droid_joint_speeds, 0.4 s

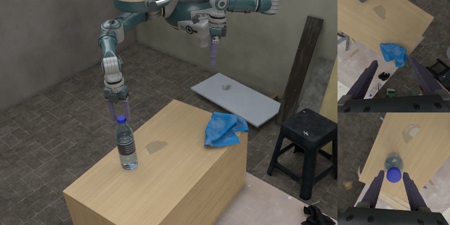R joints 87 59 -94 52 -87 84 -156, 381 -441 623, 0 0 -100, 51 86 0, 46. L joints 94 11 -76 102 -86 94 -17, 285 -33 733, 4 -16 -99, -95 31 -9, 80. Torso joints 1120. Camera 1634 -569 1549, -78 20 -59, 30 95 -8

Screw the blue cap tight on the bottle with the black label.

[0.00, 0.00, 0.00, 0.00, 0.00, 0.00, -0.02, 1.00, 0.00, 0.00, 0.00, 0.00, 0.00, 0.00, 0.00, 0.00, 0.000]
